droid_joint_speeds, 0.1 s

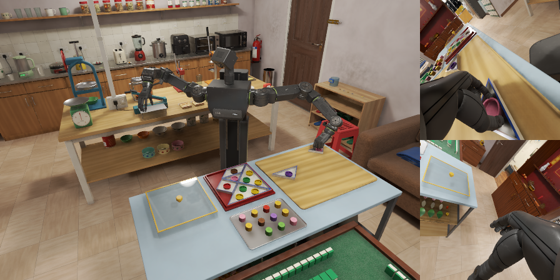R joints 53 117 -29 118 109 -69 13, 358 -439 334, 0 0 -100, 100 0 0, 81, tips 13 -10 103, 18 89 104, 3 90 105, -11 90 102, -24 88 86. L joints 84 126 -114 83 137 -72 -112, 126 598 21, 0 0 -100, -63 78 0, 21, tips 13 -16 104, 13 -62 105, 5 -37 56, -8 -35 50, -18 -33 45. Torso joints 665. Base. Camera 1651 340 934, -83 -25 -50, -27 96 -4

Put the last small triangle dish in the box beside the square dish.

[0.00, 0.00, 0.00, 0.00, 0.00, 0.00, 0.00, 0.00, 0.000, 0.000, 0.000, 0.000, 0.000, 0.000, 0.000, 0.000, 0.000, 0.000, 0.000, 0.000, 0.000, 0.000, 0.000, -0.03, 0.02, 0.05, 0.02, 0.00, -0.02, 0.02, 0.93, 0.000, 0.000, 0.000, 0.000, 0.000, 0.000, 0.000, 0.000, 0.000, 0.000, 0.000, 0.000, 0.000, 0.000, 0.000, 0.000, 0.000, 0.000, 0.00]
